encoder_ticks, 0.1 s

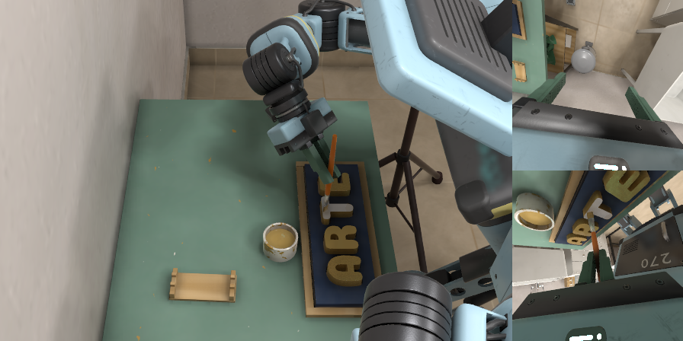R joints 105 38 -63 115 -58 85 123, 363 -61 130, -50 52 -69, -72 -70 0, 9. L joints 35 123 19 94 125 -105 14, 395 478 330, 0 0 -100, 0 100 0, 110. Torso joints 299. Base. Camera 525 749 1016, -3 -68 -73, -100 2 2
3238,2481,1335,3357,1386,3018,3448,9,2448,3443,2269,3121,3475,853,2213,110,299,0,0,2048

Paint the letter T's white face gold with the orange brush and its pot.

3233,2497,1338,3374,1390,3017,3451,0,2448,3443,2269,3120,3475,853,2212,110,299,0,0,2048
